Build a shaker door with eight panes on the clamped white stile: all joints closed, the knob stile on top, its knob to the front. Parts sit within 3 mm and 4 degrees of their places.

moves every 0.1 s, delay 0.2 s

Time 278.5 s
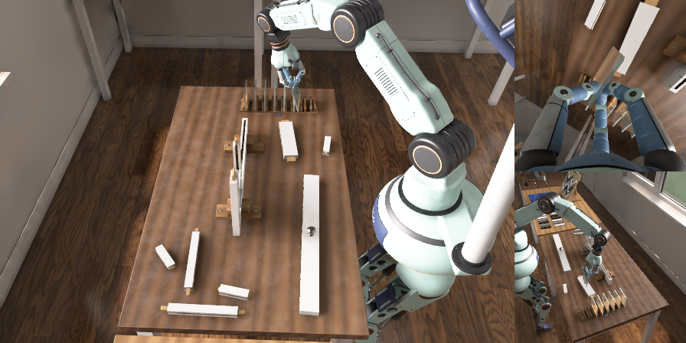C546 R530718563531595500406531512000t500490646i505505645m495505646e563627502

R466500447498497504500
R467501448498497505500
R468501449498497506500
R467503449499497507500
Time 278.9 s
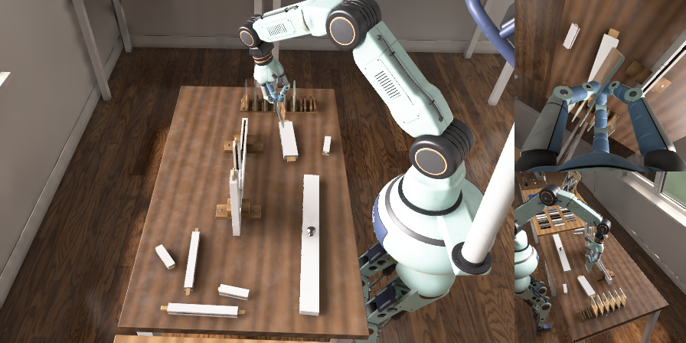C546 R516718540527596499404528507000t500490646i505505645m495505646e559622490

R467504449499497508500
R467507448499498509500
R469509450499499510500
R472512455499499511500
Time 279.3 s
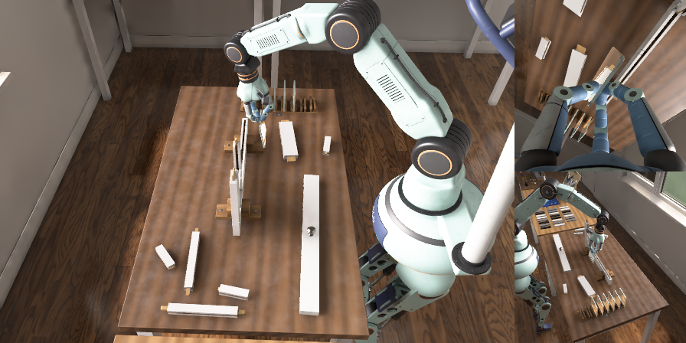C546 R500720514516599499401516502000t500490646i505505645m495505646e557618479

R477517462500501511500
R485520475501502508500
R493519489
R498514498
